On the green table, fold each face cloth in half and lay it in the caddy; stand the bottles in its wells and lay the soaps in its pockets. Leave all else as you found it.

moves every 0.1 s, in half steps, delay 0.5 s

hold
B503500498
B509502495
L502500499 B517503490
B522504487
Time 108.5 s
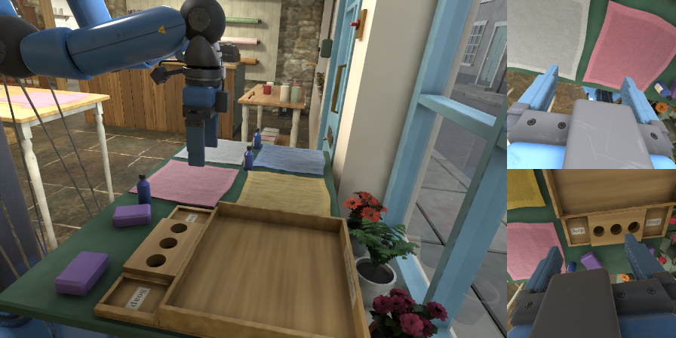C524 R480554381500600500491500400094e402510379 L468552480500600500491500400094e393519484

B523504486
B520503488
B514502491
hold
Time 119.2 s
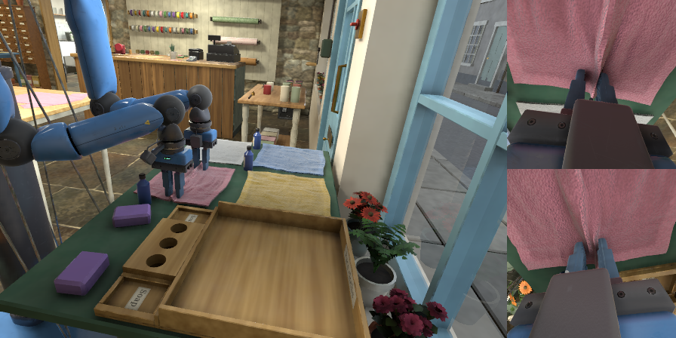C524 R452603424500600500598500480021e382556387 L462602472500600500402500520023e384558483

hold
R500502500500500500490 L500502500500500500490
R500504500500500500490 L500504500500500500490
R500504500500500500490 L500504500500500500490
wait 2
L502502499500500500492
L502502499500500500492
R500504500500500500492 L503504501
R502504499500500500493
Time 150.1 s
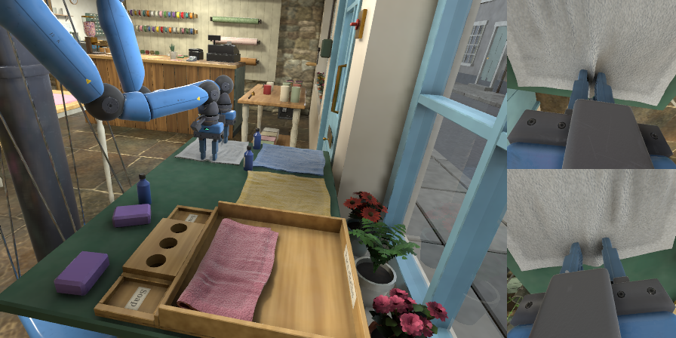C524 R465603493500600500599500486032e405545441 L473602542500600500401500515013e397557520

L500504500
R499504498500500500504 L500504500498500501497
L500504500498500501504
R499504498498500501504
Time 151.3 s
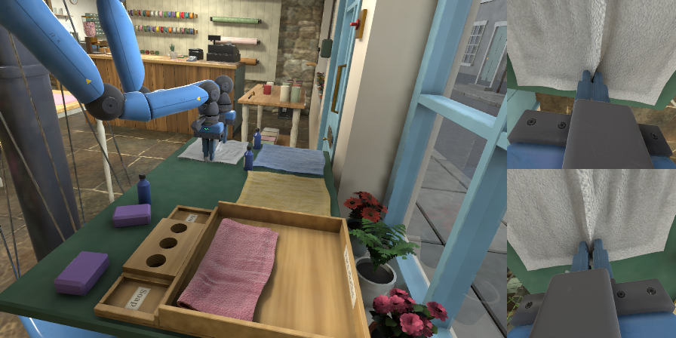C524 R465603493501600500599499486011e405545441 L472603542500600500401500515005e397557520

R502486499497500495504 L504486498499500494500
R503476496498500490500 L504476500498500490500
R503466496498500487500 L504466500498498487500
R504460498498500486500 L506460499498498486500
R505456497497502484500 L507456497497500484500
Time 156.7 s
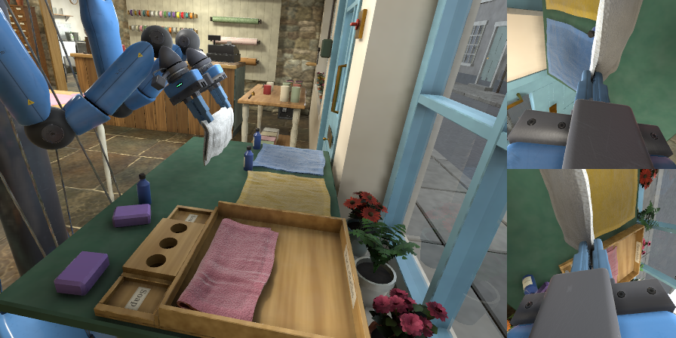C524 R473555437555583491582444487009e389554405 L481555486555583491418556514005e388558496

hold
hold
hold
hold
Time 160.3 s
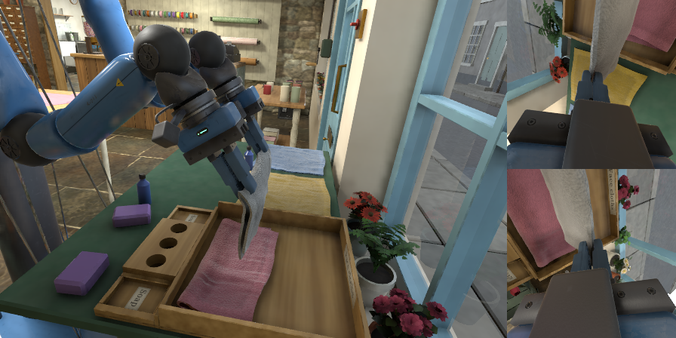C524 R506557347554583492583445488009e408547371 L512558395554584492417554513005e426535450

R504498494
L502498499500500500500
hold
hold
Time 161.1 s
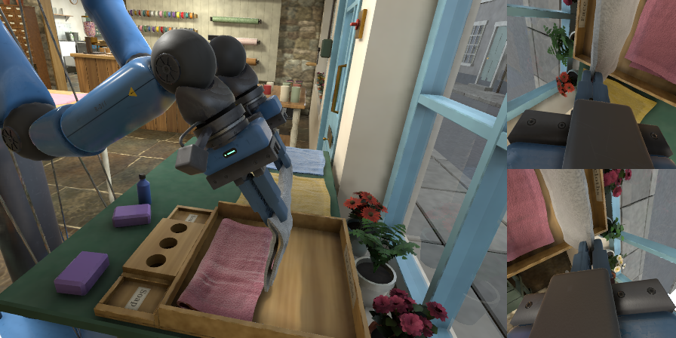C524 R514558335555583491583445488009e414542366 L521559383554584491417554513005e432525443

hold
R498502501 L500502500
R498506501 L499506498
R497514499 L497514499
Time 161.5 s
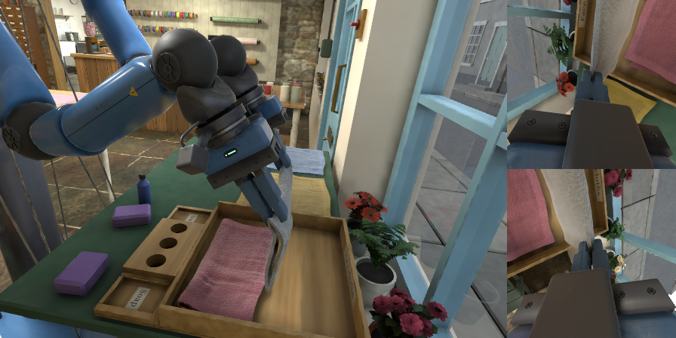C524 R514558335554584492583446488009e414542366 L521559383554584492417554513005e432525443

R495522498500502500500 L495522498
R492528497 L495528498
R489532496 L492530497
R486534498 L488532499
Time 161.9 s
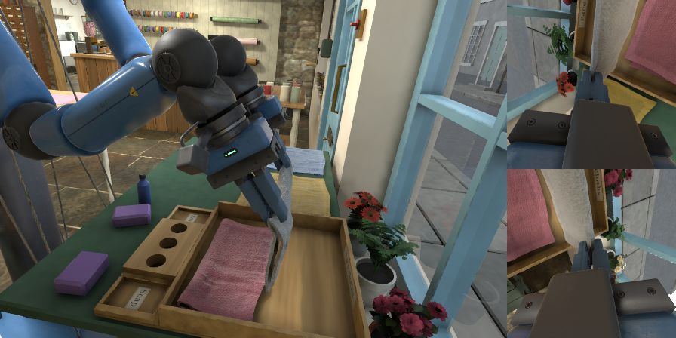C524 R514558335554584492583446488009e414542366 L521559383554584492417554513005e432525443

R484532499503502501500 L485532501
R482530500 L484530503500502500500
R479530503501500502500 L482528504501502502500
R476528505499500503500 L476528505
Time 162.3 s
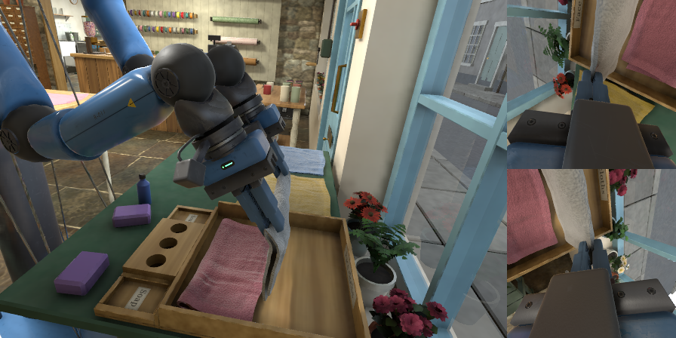C524 R513563334554584491583446487009e412543366 L520564383554584492417554513005e432526443

R471526505500500504500 L471526505500500504500
R471526505500500504500 L469526506
R471526505502500504500 L471524505502500504500
R472526507503500505500 L472526507503500505500
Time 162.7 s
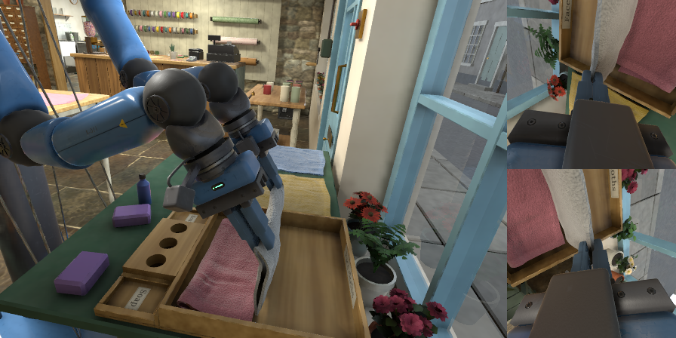C524 R510570334553584492583446486009e408546367 L517571383553584491417554513005e429529444

R472528507501500506500 L474526506501500506500
R473528504501500506500 L474528506501500506500
R471526505502500508500 L472528507502500508500
R472526507502500508500 L471526505502500508500
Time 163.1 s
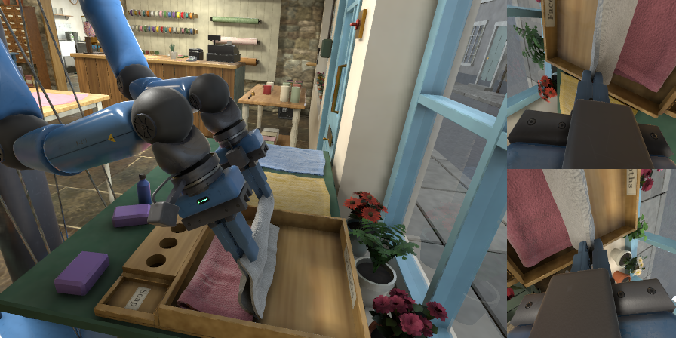C524 R504577335551586492585448486009e403549369 L511577384551585491416552514005e426533446

R471526505501502506500 L471526505501500506500
R469526506501502506500 L471526505501500506500
R469524506501500506500 L471524505502500508500
R469524506502500508500 L471522505502500508500
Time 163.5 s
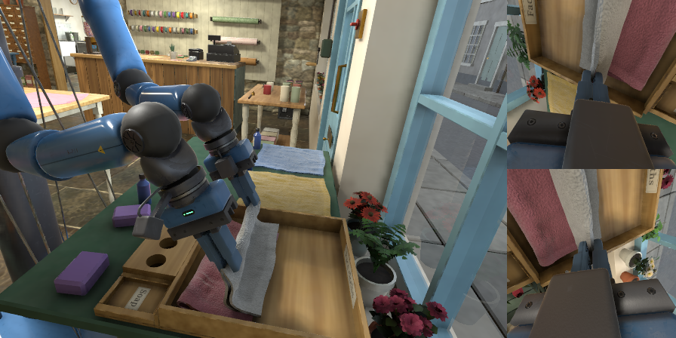C524 R498583336547588493587452486009e399551370 L506583385547588492414548514005e423536448

R471522505502500508500 L472522507501500506500
R476518505501500506500 L476518505501500506500
R479514503500500504500 L479514503
R486510502 L486510502502500504500
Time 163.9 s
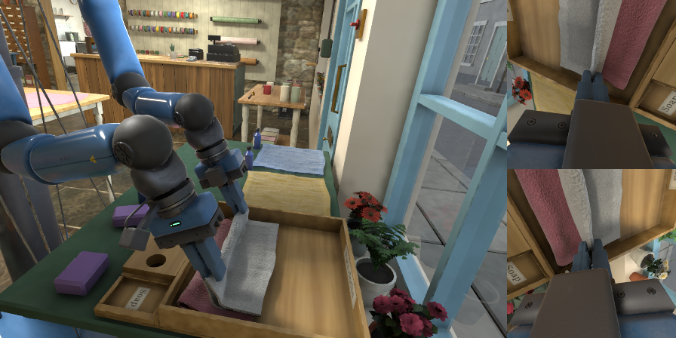C524 R492589337543590493589457485009e395552372 L499589386543590493411543515005e420538449

R492506502501500502500 L490506502
hold
hold
hold
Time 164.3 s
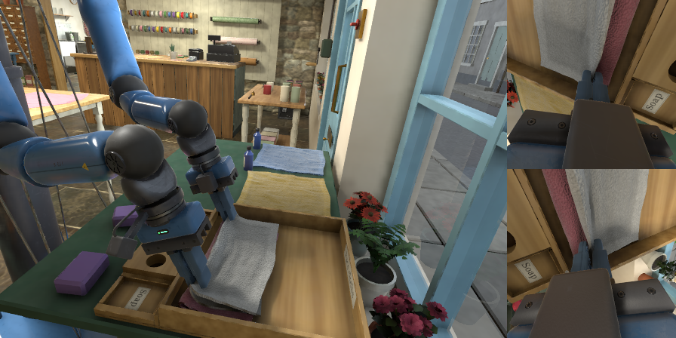C524 R485594338537593494591462485009e391554374 L493594387538592494409538515005e417540451

R498498501500500500523 L500500500500500500527
hold
hold
R500500500
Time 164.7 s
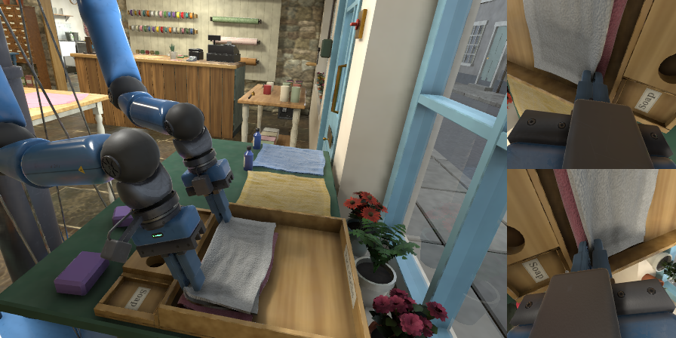C524 R483595338536593494592463484009e390554374 L491595387537593494408537515005e417541451

hold
hold
hold
hold
hold
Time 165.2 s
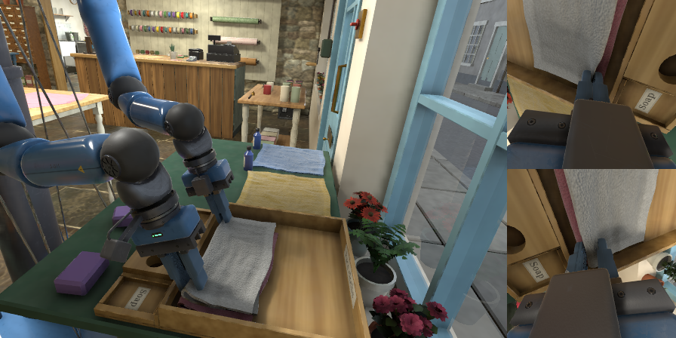C524 R483595338536593494592463484028e390554374 L491595387537593494408537515009e417541451

hold
L500498500
R498498501 L498496501
R496494500 L496494502
R494490501 L494492501
R496486500 L496486500
R496482502501500502500 L496480500499500503500
R498476501 L496476502
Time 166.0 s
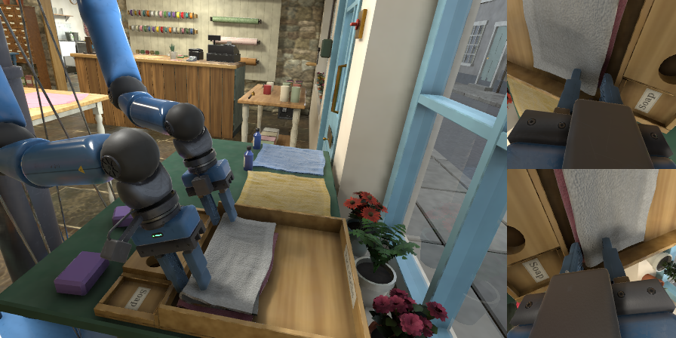C524 R483595338536593494592463484032e390554374 L491595387537593494408537515032e417541451

R498472501 L499472503501500502500
R499468503499500503500 L501468502
R503462507500500504503 L503462505502500504503
R510454517501500506500 L509454518501500506500
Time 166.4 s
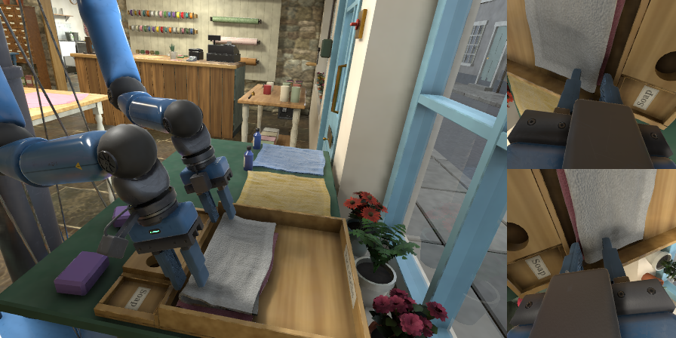C524 R482593338536593494592463484032e390554374 L490593387537593494408537515032e416541451

R516446528502500508504 L515448531502498508504
R522446541502500508500 L522448541502498508500
R524452546502500508500 L524452546502500508500
R526460550502498508500 L528460549502500508500
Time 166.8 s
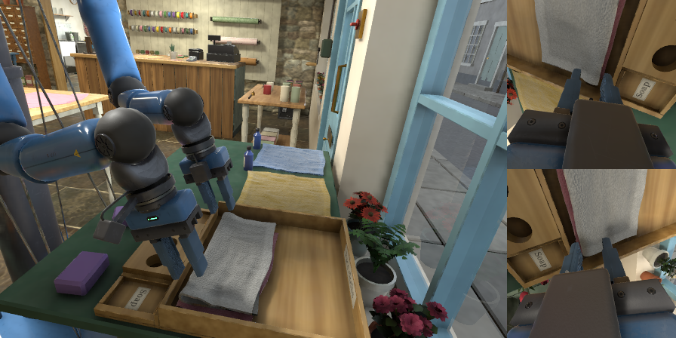C524 R482587339535594494592465484032e391554373 L490587387535593494408536515032e417541451

R528466551502498508503 L528466551502500508503
R535470556502500508500 L533472555502500508500
R538474562502500510500 L537474560502498510500
R542476566502498510500 L542476564502498510500
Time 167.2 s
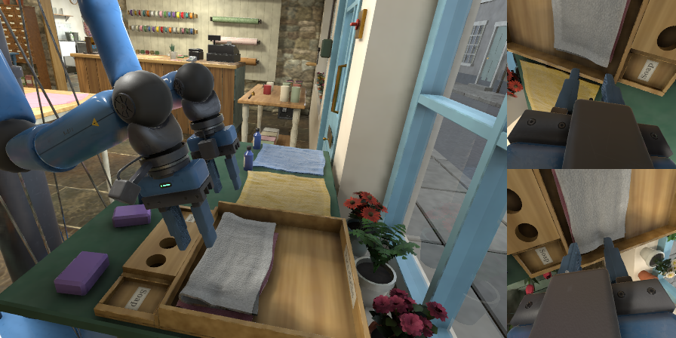C524 R485576344530595495594470484036e398551373 L493577393530595495406531515036e420539452

R546478569502498508503 L543478568502500508503
R545480572502500508500 L542480571502500508500
R545480572502500508500 L545480572502498510500
R547484571502498510500 L545484572502498510500
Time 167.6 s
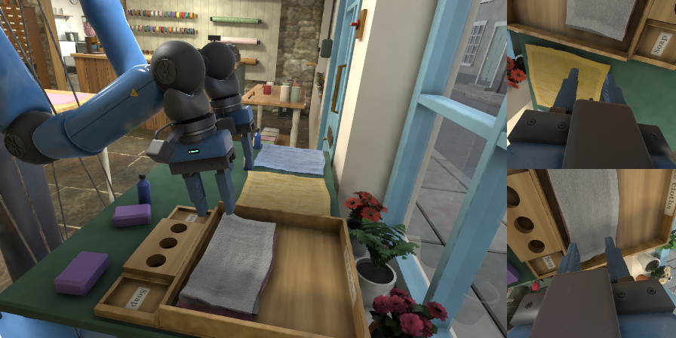C524 R491569356524597496596476484039e408547375 L499569405524597496404525515039e426538455

R547486571502498510500 L544488570502500508500
R544490570502500508500 L543490568502500508500
R543492568501500506503 L541492567502498508503
R543492568503498505500 L539494568502498508500
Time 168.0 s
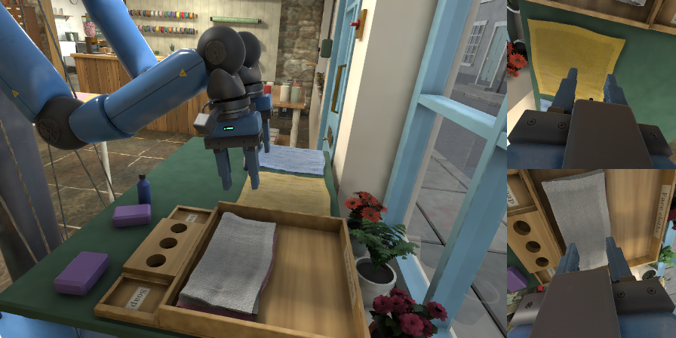C524 R501564371517599497597483485042e419541380 L508564420517598497403518515042e434535460

R541492569503498507500 L539494568502498508500
R541496567502498508500 L539496568502498508500
R541496563501498506500 L537496564501498506500
R535496554503500505500 L532496553503500505500
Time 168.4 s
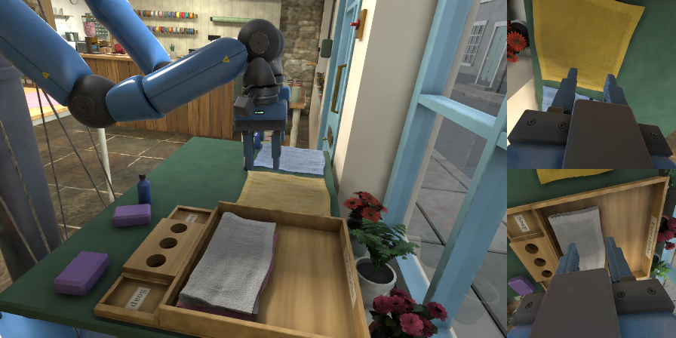C524 R511561387509600498598490485042e431531386 L518561435510599498402511515042e442530466

R527498543503500505500 L525498543502500504500
R516498528 L516498530501500502500
R508498516 L510498517501498502500
R503500507500500500500
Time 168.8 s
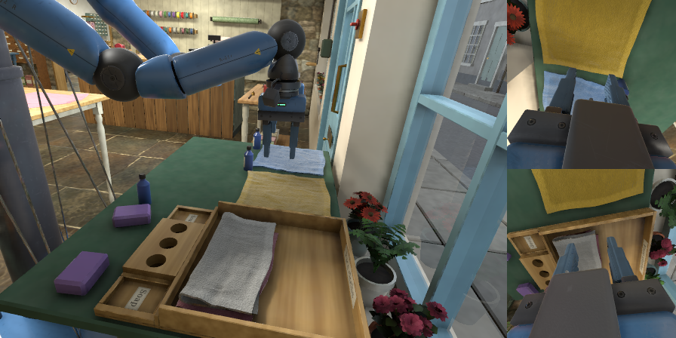C524 R521560404503600500599497487045e443515395 L527560452503600499401503513045e452522473

L500498500500500500500
R500498500
hold
L498500501
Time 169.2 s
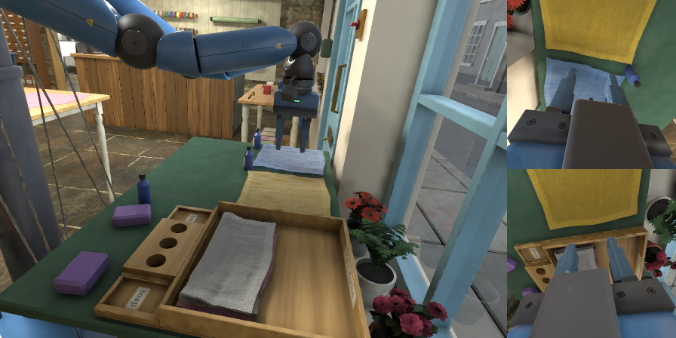C524 R526560412499600500599501487045e448505398 L532560461500600500401500513045e455519476

R498508501e500508500 L498508501e500508500
R500520500e500520500 L500520500e500520500
R500534500e500534500 L500534500e500534500
R500544500e500540500 L500544500e500542500
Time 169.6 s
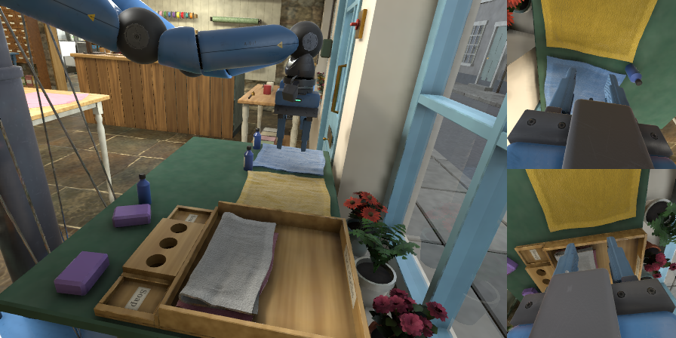C524 R527560413499600500599501487045e448503399 L533560461500600500401500512045e456518476

R500552500e500542500 L500550500e498544501
R500546500e500540500 L500546500e500542500
R500538500e500540500 L500538500e500540500
R500538500e500540500 L500538500e500540500
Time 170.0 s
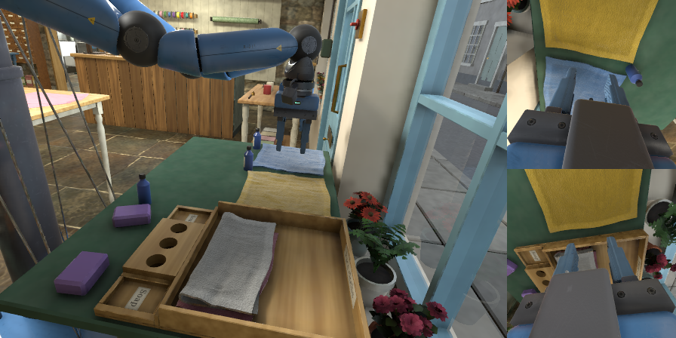C524 R527562413499600500599501487045e448505399 L532562462500600500401500512045e456520477

R499538498e500542500 L500540500e500540500
R499538498e500542500 L499538498e500542500
R500540500e500542500 L499540498e500542500
R498542501e500542500 L500542500e500542500
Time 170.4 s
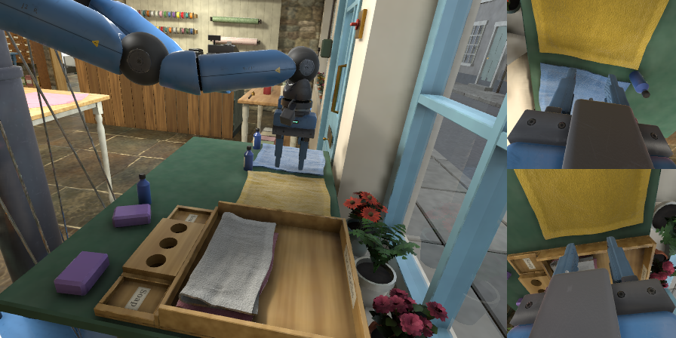C524 R527573413499600500599501487045e448514399 L533573462500600500401500512045e456529477

R498538501e500540500 L498540501e500540500
R500532500e500538500 L498532501e500538500
R500522500e500536500 L500522500e502534499
R500510500 L500508500
